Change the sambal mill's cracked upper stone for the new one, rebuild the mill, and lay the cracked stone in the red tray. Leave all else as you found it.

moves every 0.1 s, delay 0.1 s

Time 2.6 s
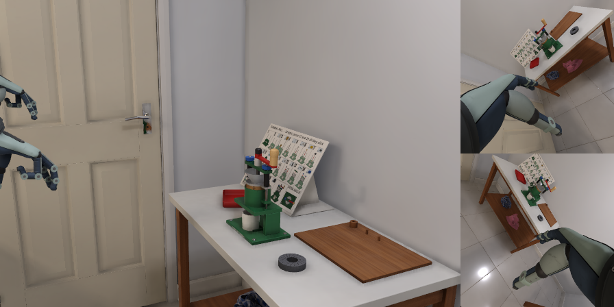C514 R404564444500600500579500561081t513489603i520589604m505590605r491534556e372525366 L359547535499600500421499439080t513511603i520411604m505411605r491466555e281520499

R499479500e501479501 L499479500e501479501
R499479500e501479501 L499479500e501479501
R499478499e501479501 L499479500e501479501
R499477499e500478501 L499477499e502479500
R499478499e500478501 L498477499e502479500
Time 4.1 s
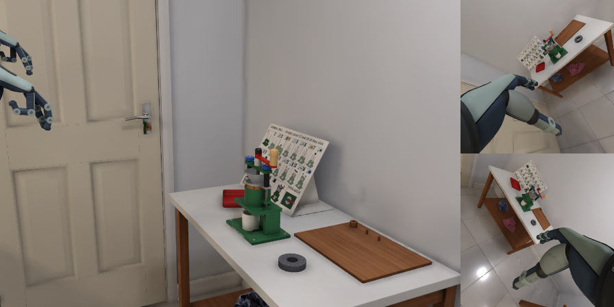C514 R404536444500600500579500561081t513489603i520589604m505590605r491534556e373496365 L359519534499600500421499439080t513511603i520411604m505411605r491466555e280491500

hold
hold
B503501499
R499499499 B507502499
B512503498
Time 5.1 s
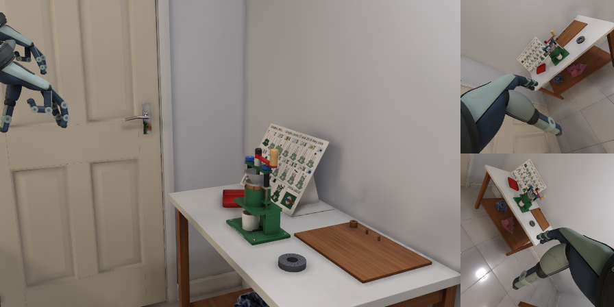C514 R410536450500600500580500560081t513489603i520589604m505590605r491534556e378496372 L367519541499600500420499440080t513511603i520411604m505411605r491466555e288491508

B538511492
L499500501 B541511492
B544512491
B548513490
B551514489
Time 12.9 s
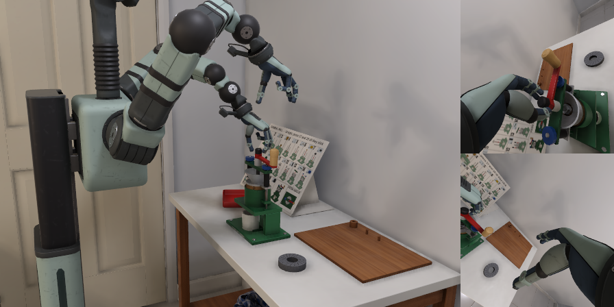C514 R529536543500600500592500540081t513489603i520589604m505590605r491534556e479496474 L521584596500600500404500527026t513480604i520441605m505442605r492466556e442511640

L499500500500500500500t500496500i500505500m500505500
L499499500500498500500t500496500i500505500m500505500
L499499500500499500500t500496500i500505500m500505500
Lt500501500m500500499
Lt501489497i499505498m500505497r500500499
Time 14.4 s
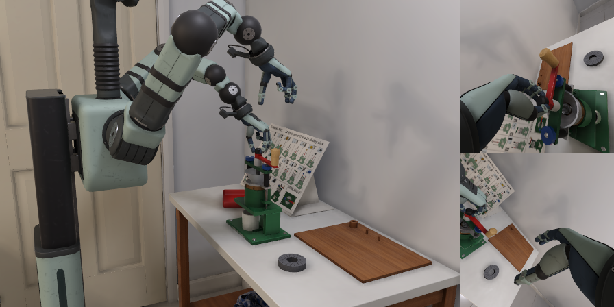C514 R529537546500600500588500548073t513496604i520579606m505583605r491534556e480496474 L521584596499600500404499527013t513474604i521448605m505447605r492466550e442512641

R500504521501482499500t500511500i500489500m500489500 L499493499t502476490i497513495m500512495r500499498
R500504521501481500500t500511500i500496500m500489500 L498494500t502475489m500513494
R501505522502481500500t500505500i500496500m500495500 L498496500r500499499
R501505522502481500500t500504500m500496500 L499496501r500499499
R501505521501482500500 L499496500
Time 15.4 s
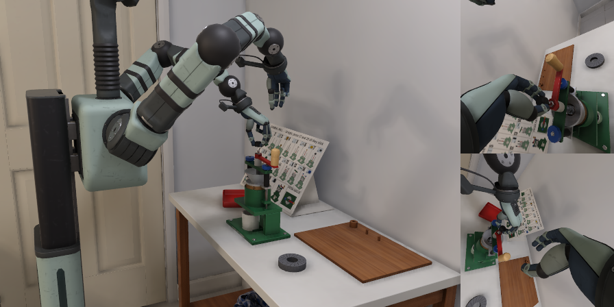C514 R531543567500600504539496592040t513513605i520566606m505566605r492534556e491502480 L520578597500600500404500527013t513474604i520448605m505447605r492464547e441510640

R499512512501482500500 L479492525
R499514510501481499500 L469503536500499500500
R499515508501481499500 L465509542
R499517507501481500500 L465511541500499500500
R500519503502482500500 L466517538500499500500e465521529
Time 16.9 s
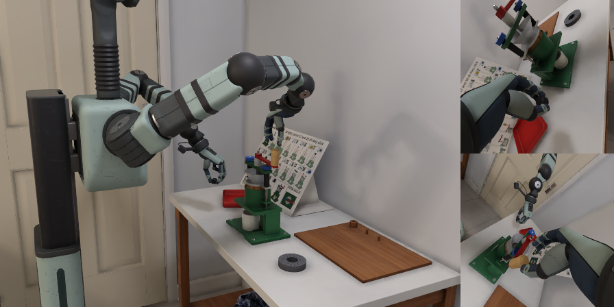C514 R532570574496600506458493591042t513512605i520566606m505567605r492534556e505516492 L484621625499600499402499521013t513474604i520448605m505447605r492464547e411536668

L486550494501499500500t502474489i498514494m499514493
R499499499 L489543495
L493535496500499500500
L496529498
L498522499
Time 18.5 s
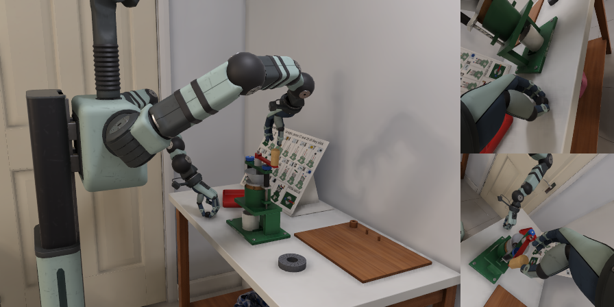C514 R532570574496600506458493591042t513512605i520566606m505567605r492534556e505516492 L478649623499600500402499518013t513474604i520449605m504448605r492464547e418553669

hold
hold
R501509500501498500500 L499501499500500498500t501476490i498513495m501512495
R503518501501496500500t500502500i500498500m500498500 L499503500500500497500t501477491
R503523500t500505500i500495500m500495500 L498505500500500497500t501478491i498512495m501511495
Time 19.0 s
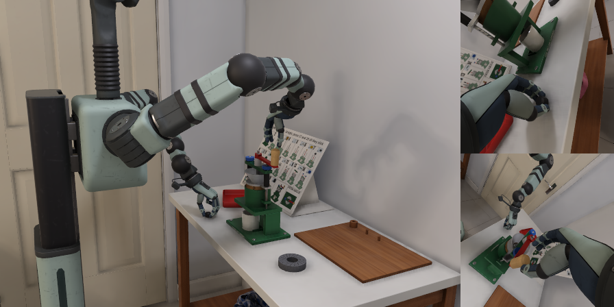C514 R532572574496600507457492590042t513512605i520566606m505567605r492534556e506517491 L478649622501600500402501518013t512474604i520449605m505448605r492464547e418554669

R501522500t500505500i500495500m500495500 L499504500500500497500t501484494i498509497m500509496
R499514499t500505500i500494500m500495500 L499502499500501498500t500494499i499503499m499503499
Rt500505500i500494500m500495500 Lt501500500i500499500m499500500
Rt500504500i500494500m500495500 Lt501500500m499500500
R499499500500499500500t500504500i500494500m500495500 Lt501500500i500499500m500500499
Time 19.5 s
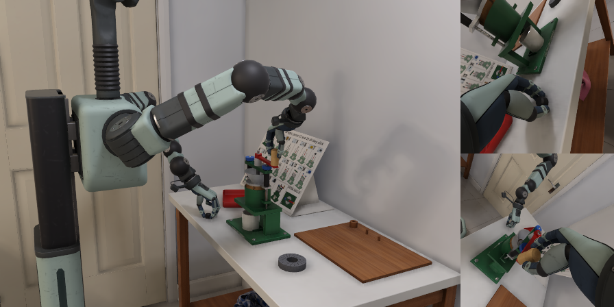C514 R533579574496600507455492589027t513519605i520558606m505559605r492534556e508521493 L479650623504600500402504519016t511475604i520447605m505446606r492464547e417556670

Rt500505500i500494500m500495500 Lt501501500m500500499
R499499499500500500500t499500500i500498500m500495500 Lt501503500i500497500m500498500
Rt500506499i500497499m500498499 Lt501508500i500493500m500493500r500501502
Rt501515495i499493497m500495497r500500498 Lt501512501i500489500m501490500r500501504
Rt502524492i498489496m500491495 Lt501513501i500493500m501493500r500501504
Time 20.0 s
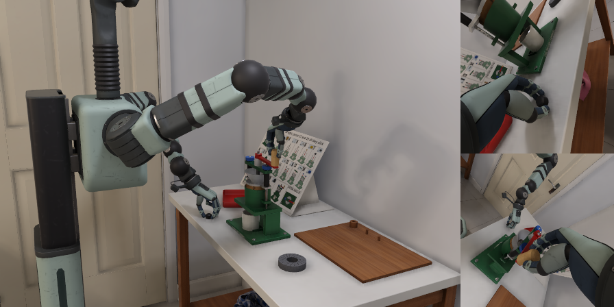C514 R533579574496600507455492589022t513520605i520554606m505555606r492534556e508521493 L479650623504600500402504519023t512477603i520442605m505441605r492465548e417556670

Rt502523492i498489496m500490495r500500497 Lt501513501m500498500r500501505
R499499500i498488496m500489496 L497500499t501512501r500501504
R498496501497500498500t502520493i498489496r500500498 L497490499m500501500r500500504
R497492502495500496500t502519494i498489497m499490497r500500498 L498477499500499500500r500500502e491489502
R497489502495500496500m499490496r500500498 L500462500t500498500e486481502
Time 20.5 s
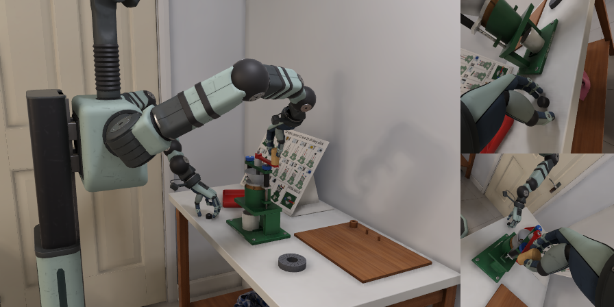C514 R533579574498600504455495589019t513523604i520553605m506555605r492534552e507520493 L478647622504600500402504519041t513491605i520437605m505437605r492466555e416555670

R497488501r500500498 L501452501
R498484500499500499500t502518494r500500498 L506448502500501500500t500490499i499503500m500503499r500500499
R500480497 L510446503t499497500i500499500m500499500r500500501
R501475490i499490496r500501498 L512447504501501501500t499498500i500499500r500500501
R502472482 L513448505501501501500
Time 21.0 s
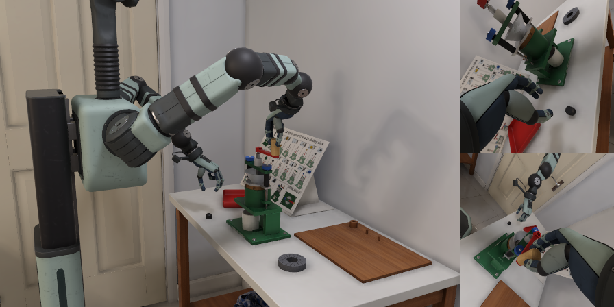C514 R532571574501600500455500589019t513522604i520553606m505555605r492534549e504514496 L481622624504600500402504519035t513485604i520437605m505438605r492466555e409541670

R504482466501501501500 L514448506500502501500
R506499452 L514448505
R507509445501501501500i498491497r500501499 L515448503500501501500e501477491
R506511446502501501500 L517449500500501501500
R504516448e495511465 L522453493500502501500
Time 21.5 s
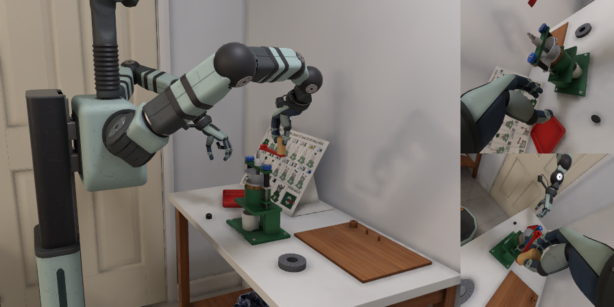C514 R535567553499600502456498590019t513522604i520553605m505555605r492535547e500511483 L489595627503600500402503522036t513485604i520436605m505436605r492466556e406527666

R500523452501500501500e495513468 L526458485
R495532459500501500500 L531467475501502501500
R491539465 L533476468
R486544475 L533486462500501500500
R483547483498501500500 L533492460500501500500
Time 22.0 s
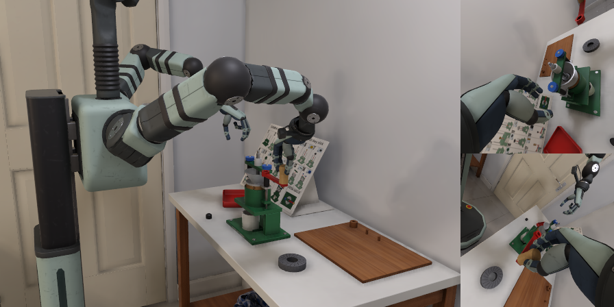C514 R534583531499600503457497590019t513522604i520553605m505555605r492536547e496518465 L505577616501600500403501525036t513485604i520436605m505436605r492466556e419513656

R481548489498501499500 L532495460500502500500
R480549492 L529497463e538498473
R482550494499500499500 L520503472
R486551495e510523499 L512508484
R491552498 L505506494
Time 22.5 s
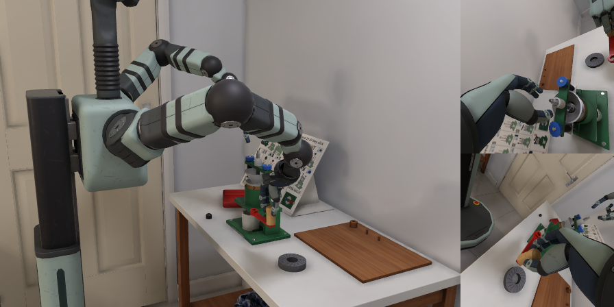C514 R525610526500600501458499591019t513522604i520553605m505555605r492536547e497528458 L520577597500600500404500526036t513485604i520436605m505436605r492466556e438509641

R496550500
R498544501
R499537500500501499500 L498500501
R499529500
R498522500
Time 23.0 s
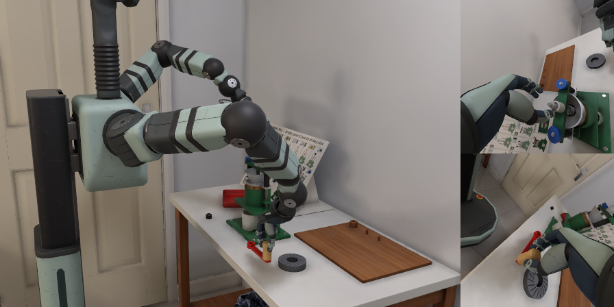C514 R524634526500600500459500591019t513522604i520553605m505555605r492536547e504538462 L521578596501600500404500526036t513485604i520436605m505436605r492466556e440510640

R498512501
R499503501500500500500
hold
hold
hold
hold
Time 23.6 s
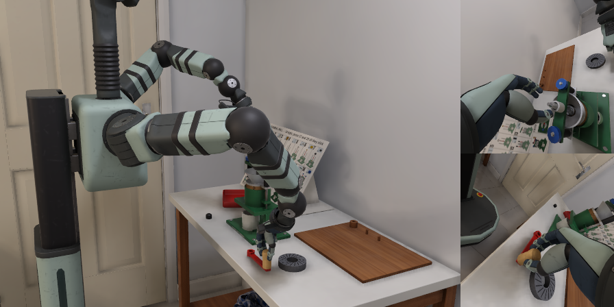C514 R524639526500600500459500591019t513522604i520553605m505555605r492536547e506542464 L521578596501600500404501526036t513485604i520436605m505436605r492466556e440510640

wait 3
R499498501 L497499501
hold
hold
R498499501
hold
L499501501
R499502500501500500500 L499507501
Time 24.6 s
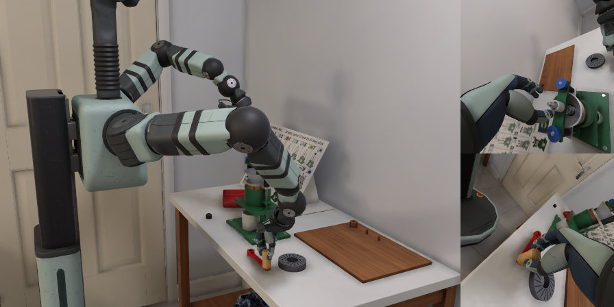C514 R524638526500600500459500591019t513522604i520553605m505555605r492536547e506541464 L520578596501600500404501526036t513485604i520436605m505436605r492466556e440509640

R499504500501500501500 L500515501499501501500
R500505499501500502500 L499523501
R500505500501500501500t501514496i499493498m500493497 L499527501500500500500t500498500i500502500m500502500
R499503500501501500500t500505499i500498499m500498499 L499523500t500495500i500505500m500505500
Rt500499500i500501500m500501500 L498517500m500505500
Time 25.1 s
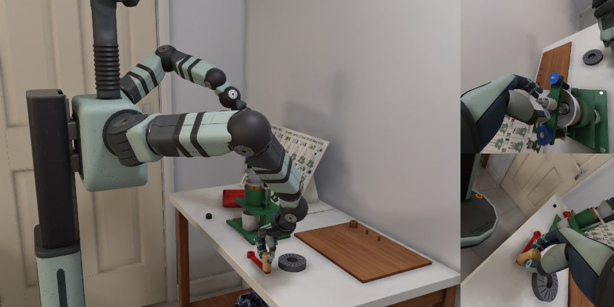C514 R524641526499600502459498591019t513522604i520553605m505555605r492536547e507543465 L521588596500600500404500527034t513484604i520437605m505437605r492466556e443513641

L498509500t500496500i500505500m500505500
R499500500500499500500i500501500m500501500 L499503501500501500500t500496500i500505500m500505500
Rt500499500i500501500m500501500 L499500501500500500500t500496500i500505500m500505500
R499500500t500497500i500503500m500503500 L498499500500498500500t500496500i500505500m500505500
Rt500493500i500508500m500506500r500499502 L498499500500499500500t500496500i500505500m500505500
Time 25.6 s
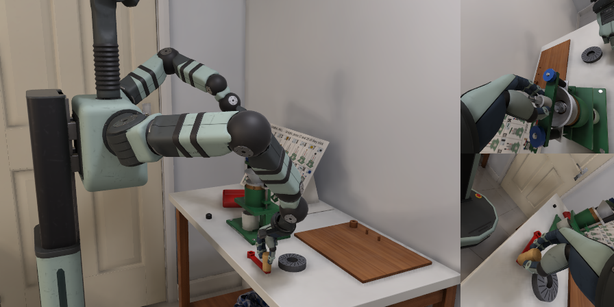C514 R524641526499600502458497591024t513520604i520555605m505557605r492536547e507544465 L521592597500600500404500527020t513478604i520445605m505445606r492466556e445516642

Rt500491500i500510500m500509500r500499504 Lt500500499i500501500m500501500
Rt500494500i500508500r500500505 Lt501493498i499503499m500504498r500500499
Rr500499505 Lt502486496i499506498m500507497r500500497
Rr500499504 Lt502481495i498509497m500509496
Rr500499503 Lt502483495
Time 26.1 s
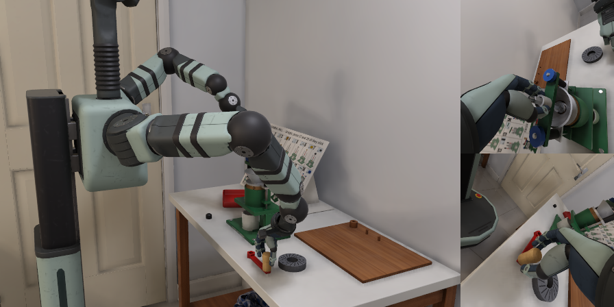C514 R524641526499600502458497591042t513512604i520566605m505566605r492534553e507544465 L521592596500600500404500526017t513476604i520447605m505447605r492466554e445515642

R499497500 L498497500t501483495i498510497m499510496r500500498
R499488500r500500501 L499488500r500500498
R499476500 L498476500r500500498
R499463501e491485491 L498462501i499509497r500500498
R501453502t500501500e489482490 L496456504
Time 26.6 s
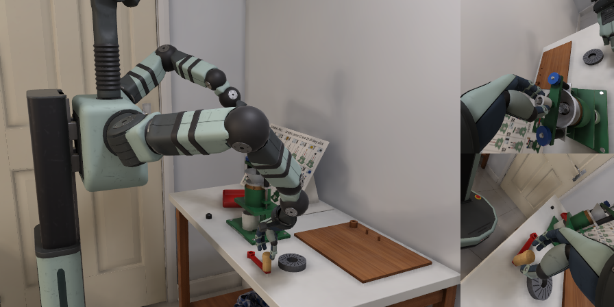C514 R524635526499600503458497591042t513512604i520566605m505567605r492534555e505541463 L520585596500600500404500527016t513476604i519447605m505447605r492466551e443513641

R506449504499502500500 L486466516r500500498
R510449506499503500500 L475482530
R513450508499503500500 L469497541500499500500e466507530
R515450509499504500500 L467506544r500499498
R515451511499504500500 L467514543500498500500
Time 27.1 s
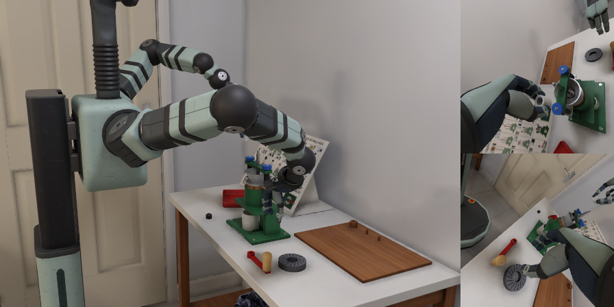C514 R529609528499600502462498593042t513512604i520566605m505567605r492534555e500530459 L511574609500600500403500526016t513476604i520447605m505447605r492466549e429509648

R514452514500504500500 L468519540
R511456521500505500500 L471528534500498501500
R507461530499505500500 L476537529t501482494r500499499
R502470540499505500500 L484546520500498501500
R497480547500505500500 L490551513
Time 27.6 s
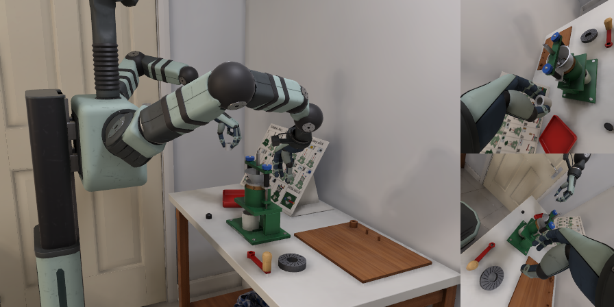C514 R535586539499600501470499596041t513512604i520566605m505567605r492534555e499520466 L496589628500600500403500523016t513476604i520447605m505447605r492465547e413519661

R492490550500505499500e512497528 L495554505500499500500e508528511
R489495550500504499500 L498554501500499500500
R488498549500504500500 L499554499500498500500
R488499550500504500500 L499554499
R488500549500504499500 L499553500
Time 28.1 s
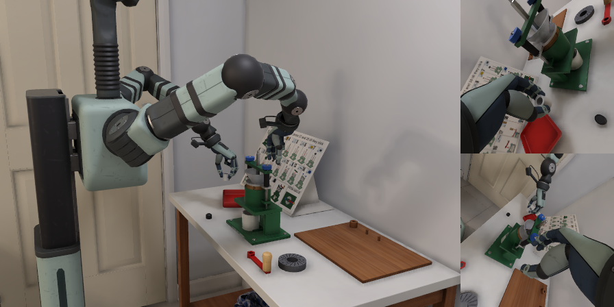C514 R531582566499600500479500598041t513512604i520566605m505567605r492534555e504517481 L495618630499600499402499520016t512476604i520447605m505447605r492464546e417533666

R488501545500504499500 L499551500500499499500
R491506532 L499545499e516530500
R495510518501501500500 L499537499501499500500
R498507507 L499529498
L499522498
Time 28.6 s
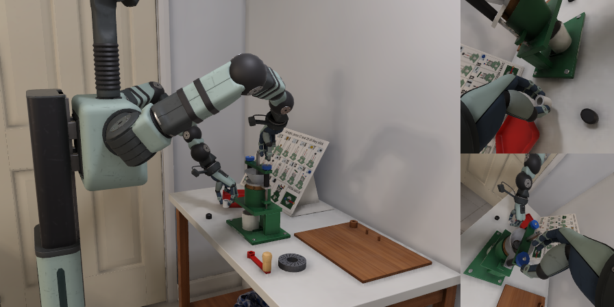C514 R527585584500600500483500599041t513512604i520566605m505567605r492534555e507517497 L495642630499600500402499519016t512476604i520447605m505447605r492464546e425546667

L499512499
L499504500
hold
hold
hold
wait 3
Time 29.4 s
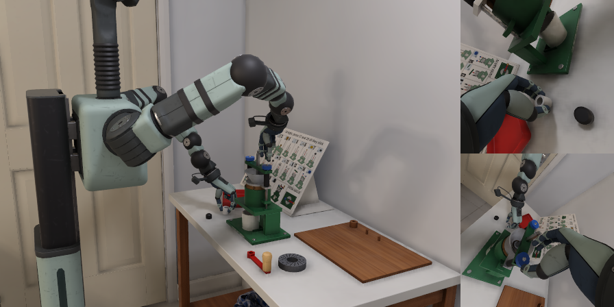C514 R527585584500600500483500599041t513512604i520566605m505567605r492534555e507518497 L495647630499600500402499519016t512476604i520447605m505447605r492464546e428550666

hold
R499500497 L500499498
hold
L500499498
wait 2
L499501500499500499500
L499503500498500499500
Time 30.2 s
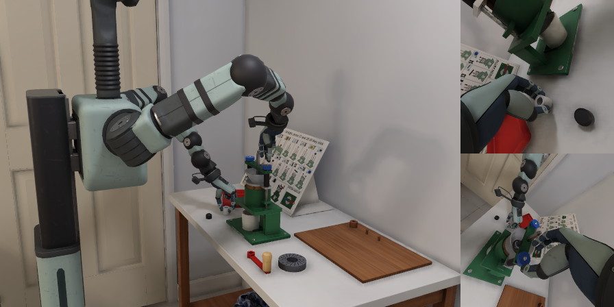C514 R527585584500600500483500599041t513512604i520566605m505567605r492534555e507518497 L495646630499600500402499519016t512476604i520447605m505447605r492464546e428550666

L499504500498500499500
L500504500498500499500t500487496i499507498m500507497
Lt500495499i500502499m500502499
Lt500501500i500499500m500499500
hold
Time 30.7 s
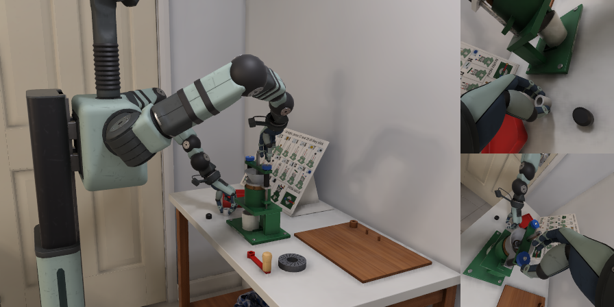C514 R527585584500600500483500599041t513512604i520566605m505567605r492534555e507518497 L495648630501600497402501519016t512477604i520447605m505447605r492464546e427552666

Lt500501500i500499500m500499500
Li500499500
Lt500503500i500497500m500497500
Lt500507500i500493500m500492500r500501503
Lt500508500i500491500m500491500r500502505
Lt500505500r500502506
Lm501497500r500501505
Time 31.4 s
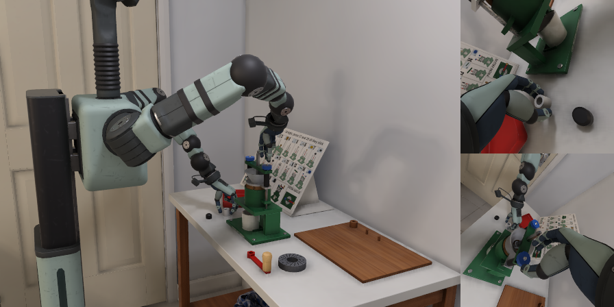C514 R527585584500600500483500599041t513512604i520566605m505567605r492534555e507518497 L495648630500600497402501519032t512484604i520439605m505439606r492465549e427552666

L499497499r500500504
L499487499
L499475499t501501500i500499500m500499500
L499461499t501502500i500498500m500498500
L499451499e484475502
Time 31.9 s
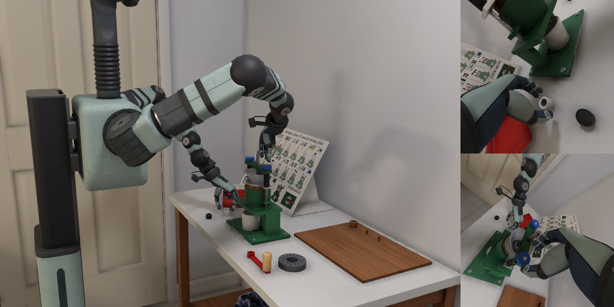C514 R527585584500600500483500599041t513512604i520566605m505567605r492534555e507518497 L495643630501600497402501519037t512486604i520436605m506436606r492466555e425549667

L499445500500505500500t500501500
L499444500501511500500
L499444500501514500500
L499444499501515500500
L499444499500515500500
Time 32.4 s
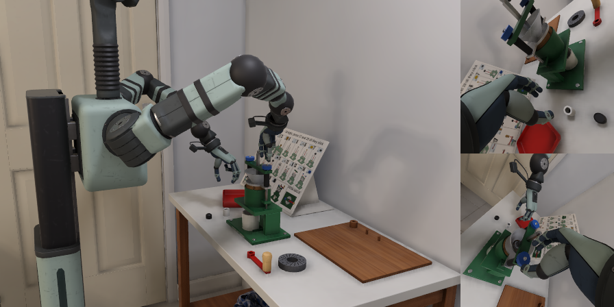C514 R527585584500600500483500599041t513512604i520566605m505567605r492534555e507518497 L495616630501600497405502531041t513487604i520434605m505434606r492466555e415535667

L500445498500514500500
L504447494501515500500e500480492
L510450488501517500500e511479489
L521463478501517501500e527479484
L530477469501517500500e541484480
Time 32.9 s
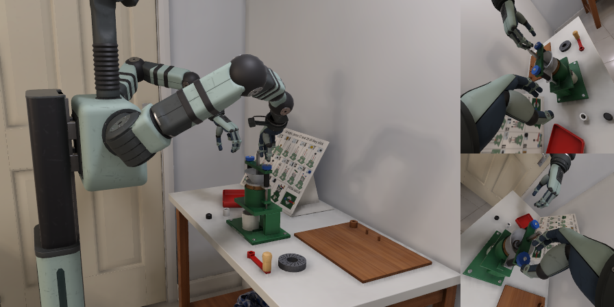C514 R527585584500600500483500599041t513512604i520566605m505567605r492534555e507518497 L497588628501600498417502556041t513487604i520434605m505434606r492466555e412523663

L535491463501516500500
L534499463501513500500
L525507472500509500500
L514510484500506499500
L505507493
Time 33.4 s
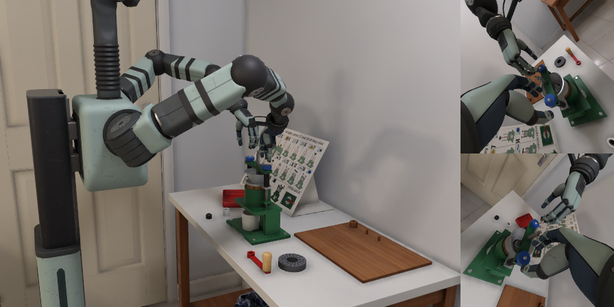C514 R528585583500600500483500599041t513512604i520566605m505567605r492534555e507518497 L513583611499600500434500575041t513487604i520434605m505434606r492466555e433518653

L500503498
L499500500
hold
hold
hold
hold
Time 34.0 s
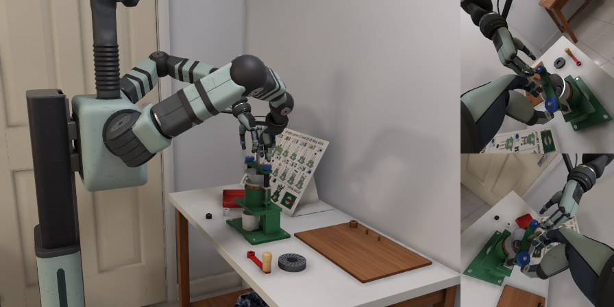C514 R527585583500600500483500599041t513512604i520566605m505567605r492534555e507518497 L515586610500600499436501577041t513487604i520434605m505434606r492466555e435519652

R500501500500508500500 L499502499500504500500
R501504500500517500500 L500505498501510501500
R501507500500529499500e501502496 L500508498501524501500
R500509499499540499500 L500509498501537500500
R499510499499547500500 L500510499500546500500
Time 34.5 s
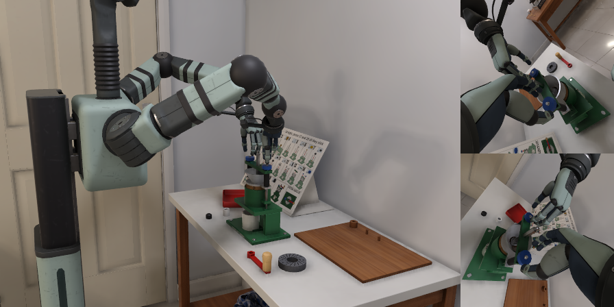C514 R528587584500600500514500599041t513512604i520566605m505567605r492534555e507518495 L515588610500600500457500590041t513487604i520434605m505434606r492466555e439519650

R499509500500548500500t500502500i500498500m500498500 L499509500500549500500t500498500i500502500m500502500
R499507500500546500500t500505500i500495500m500495500 L498507500500547500500t500495500i500505500m500506500
R499505500500542499500e492492537 L498505500500543500500t500495500i500505500
R499503500500532499500t500504500i500495500m500495500 L498503499500532500500t500495500i500505500m500506500
R499501500500521500500t500504500i500495500m500495500 L499501499500521500500t500496500i500505500m500506500
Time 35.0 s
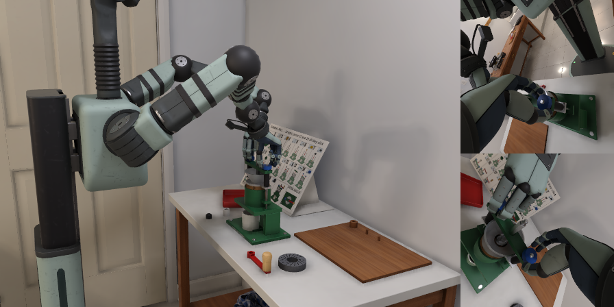C514 R528591584500600500581500558033t513516604i520562605m505562605r492534555e503513507 L515592610500600500536500593031t513483604i520439605m505439606r492466555e455521633

R498500500500511500500i500495500m500495500 L498500500501510500500t500496500i500505500m500506500
Rt500499500i500495500m500495500 L498500499501504500500t500496500i500505500m500506500
R499499500500501500500i500495500m500495500 Lt500501500i500506500m500501499
R499499500i499500500m500495500 L499500500t500495499i499502499m500503498
Rt500505499i499498499m500498499 Lt501485496i499505498m500507497r500500498
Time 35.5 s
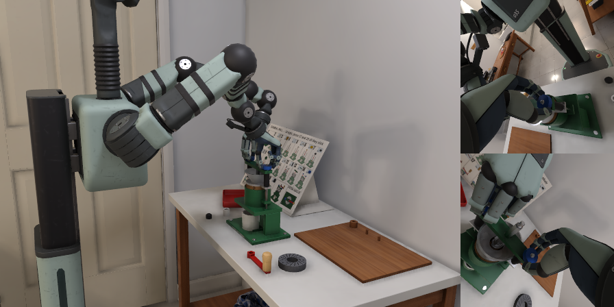C514 R528592584500600500589500546026t513517604i521555606m505555605r492534555e502512513 L515592609500600500549500587024t513481605i521444606m505444606r492466555e459522628

Rt501515497i499494498m500495497r500500498 Lt502477493i498509497m499511496
Rt502523494i499489497m500491496 Lt501483496i499508498m499509497r500500497
Rt502523493i498488496m500490495r500500497 Lt501485496
Rt503523493i498487496m500489495 L498499500t502485496r500500498
Rm500488495r500500498 L497500500r500500498
Rr500500498
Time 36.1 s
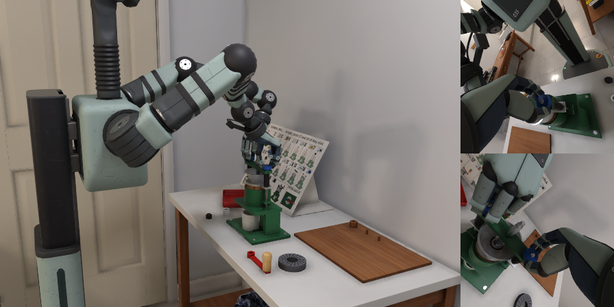C514 R528592584500600500589500546021t512521604i520555605m505554605r492534552e501512513 L515593610500600500549500587021t512479604i520444605m505445605r492466552e459522628

Rm499489496r500500498 Lr500500498
Lt502482494i498509497m500509496r500500498
Rr500500498 Lt503479493i498510497m500510496
R498499500500496499500t504524492i498487496 L498499500500496500500t503476491i498512496m500512495r500499498
R498499500500490499500 L498499500500490500500
R498499500501486500500m500489495r500501499 L498499500500486500500
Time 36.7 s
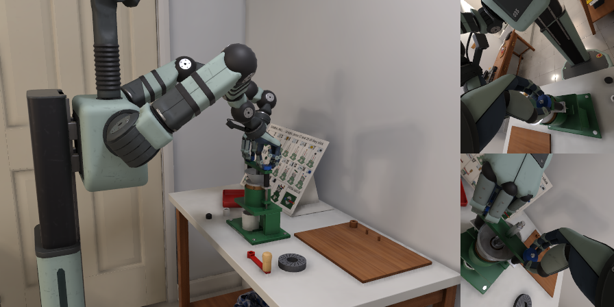C514 R528592584500600500588500548021t512521604i520554605m505554605r492534549e502512513 L515593610500600500547500588021t512478604i519445605m505445605r492466548e459522628

R498499500501485500500 L498499500500485500500t505476492r500499499
R498499501500485500500 L498499499500485500500
R498499501500485500500t500524492i498486495r500501499 L498499500500485500500
R497499501500486500500 L499499500499486499500t510476492i499510497
R497498501500486500500 L499499500500487499500
